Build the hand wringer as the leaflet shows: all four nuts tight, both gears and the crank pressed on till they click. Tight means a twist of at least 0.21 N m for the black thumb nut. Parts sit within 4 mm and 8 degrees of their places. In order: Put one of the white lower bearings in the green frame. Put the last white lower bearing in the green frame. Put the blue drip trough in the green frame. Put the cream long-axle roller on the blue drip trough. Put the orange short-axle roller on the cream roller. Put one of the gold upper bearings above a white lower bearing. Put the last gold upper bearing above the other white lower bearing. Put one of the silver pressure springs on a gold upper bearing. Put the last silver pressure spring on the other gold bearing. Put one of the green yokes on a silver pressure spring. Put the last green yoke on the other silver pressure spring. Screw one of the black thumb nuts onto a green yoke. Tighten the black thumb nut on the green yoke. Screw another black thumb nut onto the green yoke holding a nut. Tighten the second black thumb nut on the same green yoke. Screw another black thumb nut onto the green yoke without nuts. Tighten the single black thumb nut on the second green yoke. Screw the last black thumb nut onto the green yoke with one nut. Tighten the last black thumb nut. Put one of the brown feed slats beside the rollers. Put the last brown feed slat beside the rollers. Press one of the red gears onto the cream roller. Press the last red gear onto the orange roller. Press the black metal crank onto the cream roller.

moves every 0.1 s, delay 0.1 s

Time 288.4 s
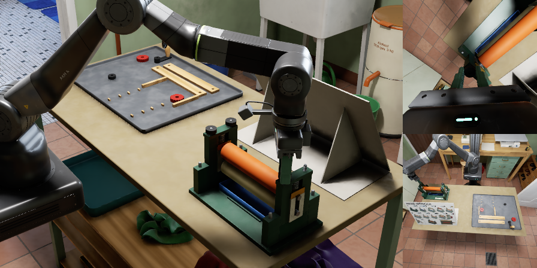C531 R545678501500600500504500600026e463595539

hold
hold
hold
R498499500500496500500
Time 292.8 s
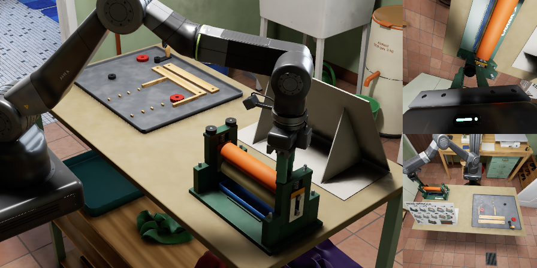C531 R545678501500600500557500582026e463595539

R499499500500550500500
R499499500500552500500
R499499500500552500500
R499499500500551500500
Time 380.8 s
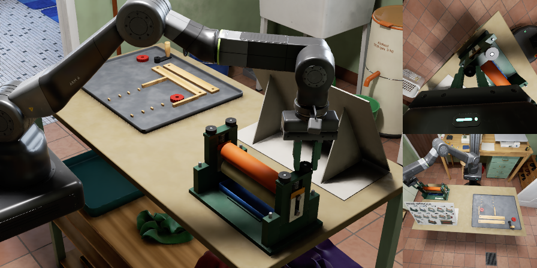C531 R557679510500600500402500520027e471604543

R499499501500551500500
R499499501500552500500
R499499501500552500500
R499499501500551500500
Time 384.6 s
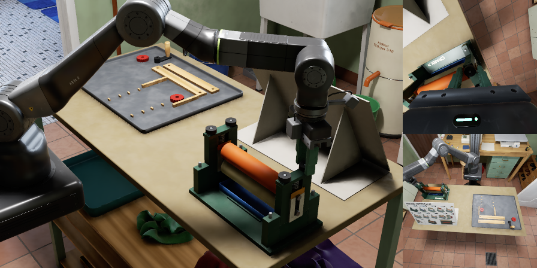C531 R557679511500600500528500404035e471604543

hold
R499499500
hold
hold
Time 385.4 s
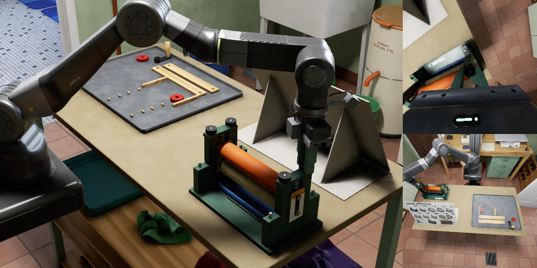C531 R557679511500600500514500401026e471604543

R498499501500552500500
R498499501500553500500
R498499501500554500500
R498499501500554500500
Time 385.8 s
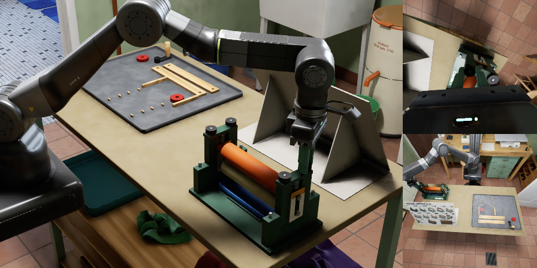C531 R557679510500600500431500427026e471604543

R498499501500554500500
R498499501500554500500
R498499501500554500500
R498499501500554500500
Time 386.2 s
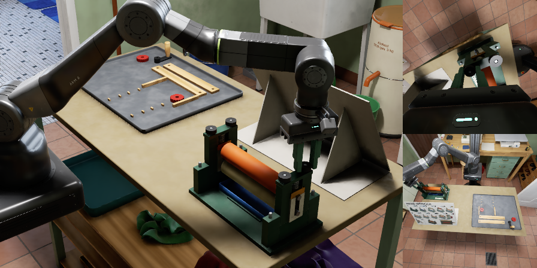C531 R557679510500600500401500490026e471604543

R498499501500554500500
R498499501500554500500
R498499501500554500500
R499499501500553500500
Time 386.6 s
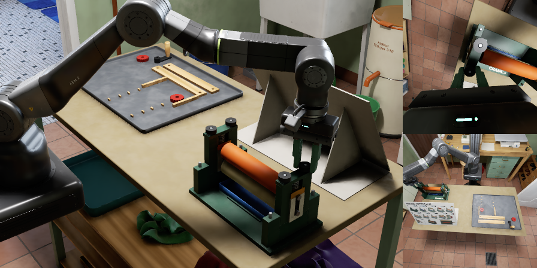C531 R557679511500600500423500564027e471604543

R498499501500544500500
R498499500500533499500
R497499500500523499500
R498499501501516500500
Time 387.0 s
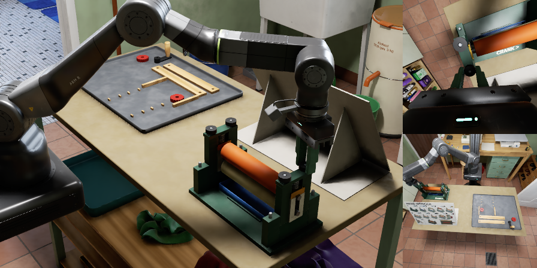C531 R557679510501600500464501593027e471603543

hold
R498499501500504500500
hold
hold
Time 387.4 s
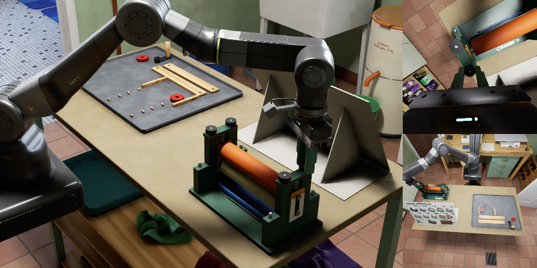C531 R557679511501600500471500596026e471604543

R498499501500507500500
R498499501500513500500
R498499501500510500500
hold
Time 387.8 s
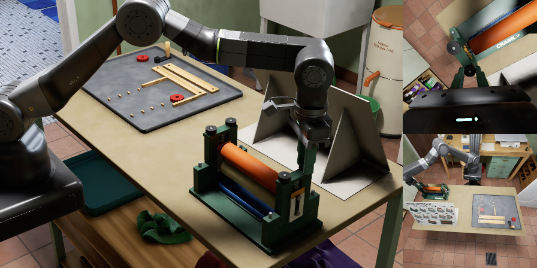C531 R557679510500600500482500598027e471603543

hold
R499499501500508500500
R499499501501513500500
R498499501501510500500
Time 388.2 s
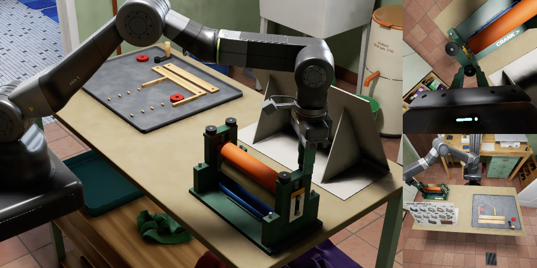C531 R557679511500600500492500600027e471604543

R498499501500504500500
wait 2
R498499501500500500510
R498499501500500500508
hold
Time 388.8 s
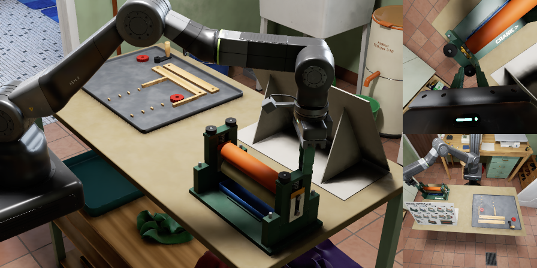C531 R557679511500600500496500600026e471604543

hold
R499498500500488500500
R499499499500467500500
R498499500500453500500
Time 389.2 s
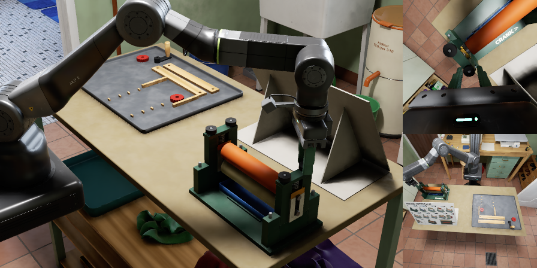C531 R557679511500600500473500596034e471604543

R498499500500448499500
R498498500500447499500
R498499500500448500500
R499499500500448500500
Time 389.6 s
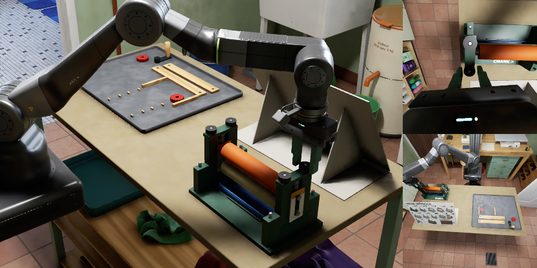C531 R557679511501600500418500557034e471604543

R499499500500447500500
R498498500500447500500
R498499500500448500500
R499499500500460500500
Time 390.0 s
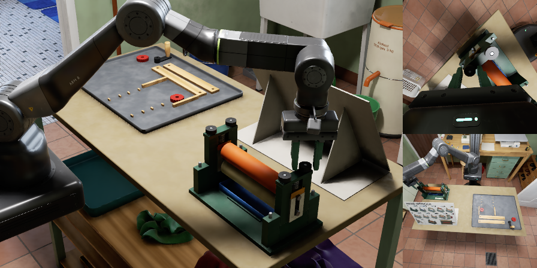C531 R557679511500600500402500482034e471604543

R499499501500480500500
hold
hold
R498499500500501499465
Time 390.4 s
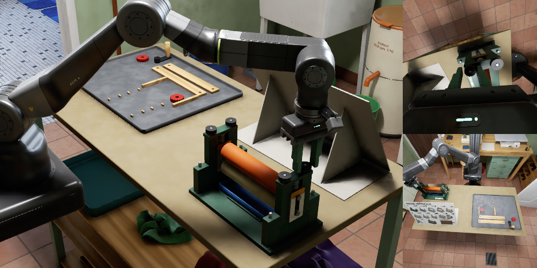C531 R557679511500600500410500456034e471604543

hold
hold
hold
hold
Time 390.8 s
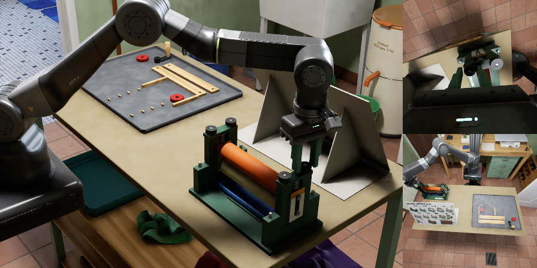C531 R557679511501600500410501456027e471603543

hold
R499499500500511500500
R499499500500530500500
R499499500500543500500
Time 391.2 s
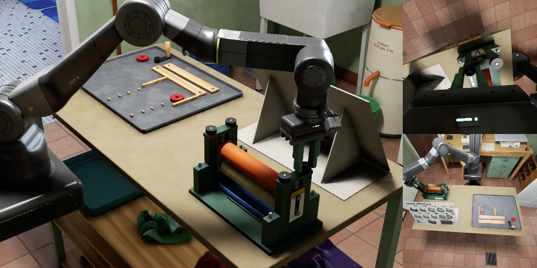C531 R557679511500600500406501467027e471604543

R498499501500549500500
R498499501500549500500
R498499500500548500500
R498499499500549500500
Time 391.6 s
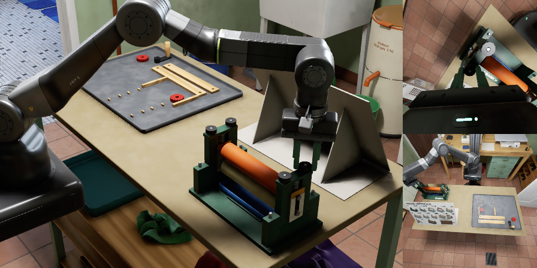C531 R557679511500600500407500536027e471604543

R498499500500549500500
R498499500500544500500
R498499500500536500500
R498499500500527500500
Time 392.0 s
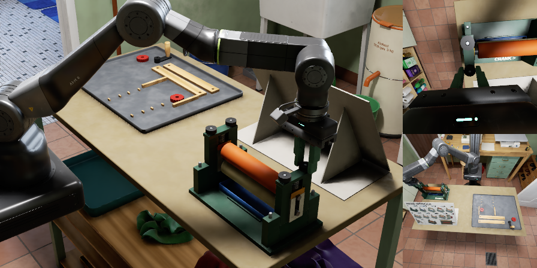C531 R557679511500600500449500586027e471604543

R498499501500519500500
R498499501500513500500
hold
hold
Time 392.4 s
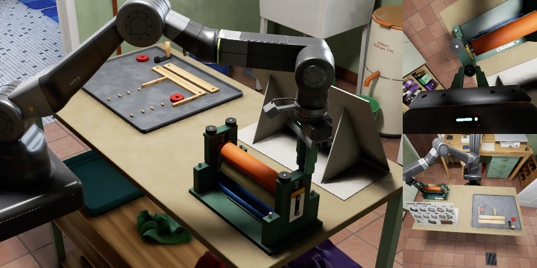C531 R557679510500600500471500596026e471604543

hold
R499499501500501500510
R499499501500501500508
hold
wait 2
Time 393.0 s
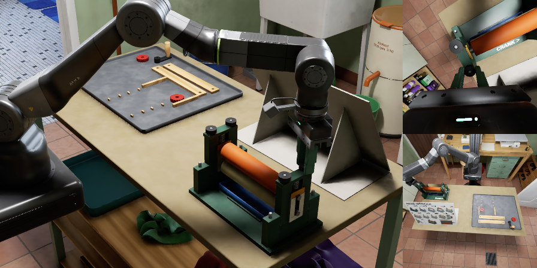C531 R557679511500600500472500596034e471604543

hold
hold
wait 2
R496485504500499499500
R492474511500496499500
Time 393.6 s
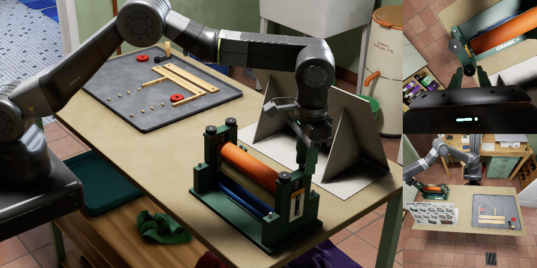C531 R557678511500600500472500596034e471603543

R484479527500491500500
R477493543500488500500
R474501550500486500500
R473504550500486500500
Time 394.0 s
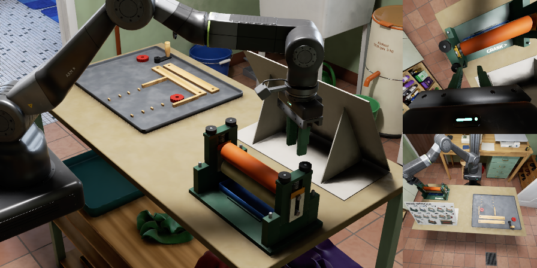C531 R550672525501600500459500591034e462591552

R473506549500486500500
R473506549500486500503
R473507549500486501500
R473508549501485501500
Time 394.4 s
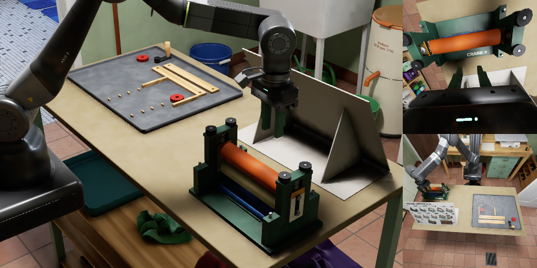C531 R540675546501600500440501580034e453583562

R473508549501485500500
R473507549500486500500
R473508550500486500500
R474509550500486500500
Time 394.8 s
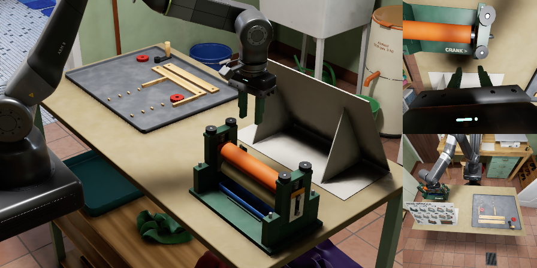C531 R529679568500600500424500565037e445578571

R474508549501486500500
R474508549501486500500
R475508549500486500500
R477508551500486500500
